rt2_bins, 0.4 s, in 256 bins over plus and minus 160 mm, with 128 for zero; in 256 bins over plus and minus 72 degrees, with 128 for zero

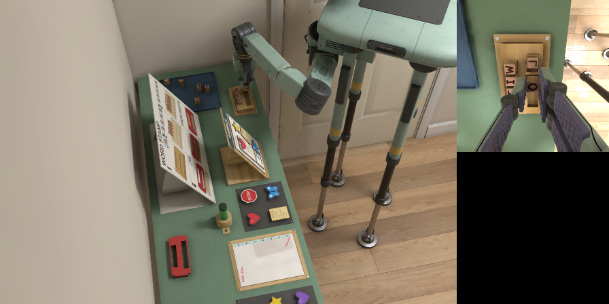R 476 176 877, 0 0 -100, -81 -59 0, 15. Base. Camera -167 1501 2316, 30 -54 -79, -90 -43 -5

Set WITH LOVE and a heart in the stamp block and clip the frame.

0 128 128 120 128 128 128 235 128 128 128
